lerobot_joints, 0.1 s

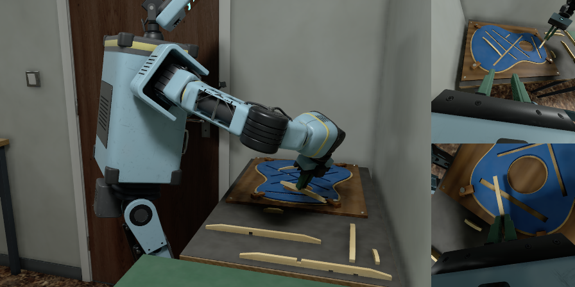R joints 60 68 -65 96 -77 74 -75, 401 -350 924, -8 46 -89, 99 9 -5, 8. L joints 23 32 -12 137 58 -80 172, 390 137 1060, 47 -66 -59, -82 -57 -1, 36. Torso joints 511. Base. Camera -332 -1340 1360, 39 89 -24, 92 -40 0
{"right_j1.pos": 60.4, "right_j2.pos": 68.0, "right_j3.pos": -65.1, "right_j4.pos": 95.6, "right_j5.pos": -77.1, "right_j6.pos": 74.1, "right_j7.pos": -74.8, "right_grip.pos": 7, "left_j1.pos": 23.2, "left_j2.pos": 31.8, "left_j3.pos": -11.8, "left_j4.pos": 136.9, "left_j5.pos": 58.4, "left_j6.pos": -80.3, "left_j7.pos": 172.0, "left_grip.pos": 33, "t1.pos": 511.1, "forward.pos": 0.0, "left.pos": 0.0, "turn_left.pos": 0.0}

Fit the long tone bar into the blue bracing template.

{"right_j1.pos": 61.0, "right_j2.pos": 65.3, "right_j3.pos": -65.1, "right_j4.pos": 96.0, "right_j5.pos": -79.7, "right_j6.pos": 70.2, "right_j7.pos": -62.8, "right_grip.pos": 0, "left_j1.pos": 23.2, "left_j2.pos": 31.8, "left_j3.pos": -11.8, "left_j4.pos": 136.9, "left_j5.pos": 58.4, "left_j6.pos": -80.3, "left_j7.pos": 172.0, "left_grip.pos": 33, "t1.pos": 511.1, "forward.pos": -0.3, "left.pos": 0.0, "turn_left.pos": 0.0}
